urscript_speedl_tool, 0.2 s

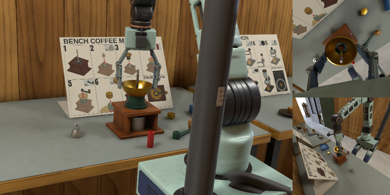R -6 345 1208, 0 100 -1, 100 0 9, 102. Base. Camera 506, 2 31 95, 100 -7 0

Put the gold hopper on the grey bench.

speedl(in_tool([-0.001, 0.001, -0.093, 0.00, 0.00, 0.00]), a=5)
rq_move(82)
set_base([0.000, 0.000, 0.00])
